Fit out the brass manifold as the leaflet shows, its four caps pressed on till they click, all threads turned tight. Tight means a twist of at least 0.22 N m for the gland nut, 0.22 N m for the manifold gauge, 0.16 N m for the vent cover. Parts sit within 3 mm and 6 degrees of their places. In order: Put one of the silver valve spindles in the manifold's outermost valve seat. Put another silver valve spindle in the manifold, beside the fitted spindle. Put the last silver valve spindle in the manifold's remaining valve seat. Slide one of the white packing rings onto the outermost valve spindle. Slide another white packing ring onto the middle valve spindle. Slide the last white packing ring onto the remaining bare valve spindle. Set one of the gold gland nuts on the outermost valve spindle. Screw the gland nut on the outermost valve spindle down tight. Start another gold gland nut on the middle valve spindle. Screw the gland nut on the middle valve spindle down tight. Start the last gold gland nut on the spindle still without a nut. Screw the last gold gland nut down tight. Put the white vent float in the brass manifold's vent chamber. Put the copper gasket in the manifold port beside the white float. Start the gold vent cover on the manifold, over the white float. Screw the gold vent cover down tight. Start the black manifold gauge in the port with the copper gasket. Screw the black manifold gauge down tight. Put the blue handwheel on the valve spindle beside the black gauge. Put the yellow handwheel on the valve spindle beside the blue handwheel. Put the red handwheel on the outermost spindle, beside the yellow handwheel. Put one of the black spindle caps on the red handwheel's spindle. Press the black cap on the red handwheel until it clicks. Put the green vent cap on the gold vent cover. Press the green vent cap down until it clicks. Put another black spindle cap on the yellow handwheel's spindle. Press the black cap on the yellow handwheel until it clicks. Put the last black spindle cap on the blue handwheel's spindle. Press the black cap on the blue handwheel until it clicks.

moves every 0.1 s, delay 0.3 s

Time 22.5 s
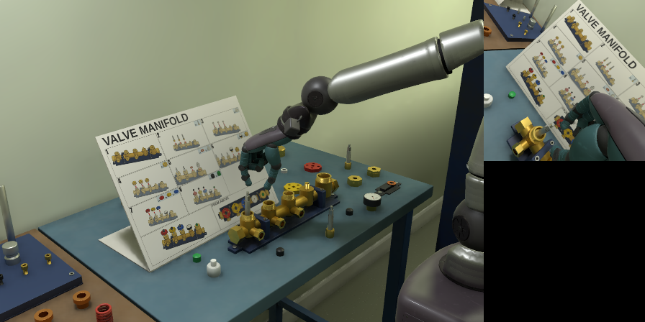C522 R512614511495600501405495532015t515526624i515568626m507543573r490541564l479538557e615530466

R560511508498479499500l500500501
R557513506499482498500
R552515504501486498500
R542517502502491498500
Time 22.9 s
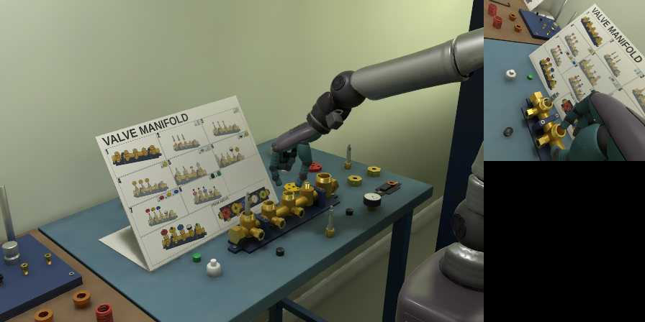C522 R528616514498600498401498513015t515526624i515568626m507543574r490540566l479539559e615531458

R532519499503495499500
R519520499
R510521499
R503516500
